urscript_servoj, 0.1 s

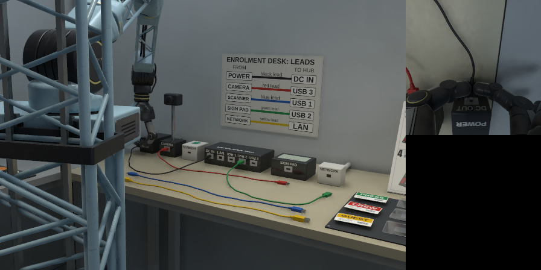R joints 5 56 20 86 -21 41 -46, 806 120 38, -1 5 -100, 35 93 5, 2, tips 0 -16 159, 30 126 155, 0 10 161, -30 124 158. Torso joints 547. Camera -802 -481 419, 96 21 -19, 21 -98 2
servoj([0.0923, 0.9814, 0.3564, 1.5083, -0.3726, 0.7192, -0.8107])
rq_move(251)
set_thumb([0.000, -0.016, 0.159])
set_index([0.030, 0.126, 0.155])
set_middle([0.000, 0.010, 0.161])
set_ring([-0.030, 0.124, 0.158])
set_torso([0.547])

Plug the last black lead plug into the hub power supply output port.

servoj([0.0930, 0.9891, 0.3562, 1.4957, -0.3733, 0.7236, -0.8153])
rq_move(255)
set_thumb([0.000, 0.003, 0.146])
set_index([0.030, 0.127, 0.155])
set_middle([0.000, -0.020, 0.138])
set_ring([-0.030, 0.127, 0.154])
